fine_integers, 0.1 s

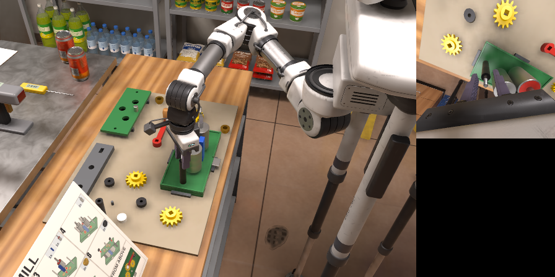R 590 83 126, 1 0 -100, 64 -77 1, 34. Base. Camera 372 836 938, 14 -72 -68, -98 -22 3
59027,8266,12587,29490,10727,120,3351,0,0,0

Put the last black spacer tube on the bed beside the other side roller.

60135,9335,15022,29495,10719,101,3351,1,-2,0
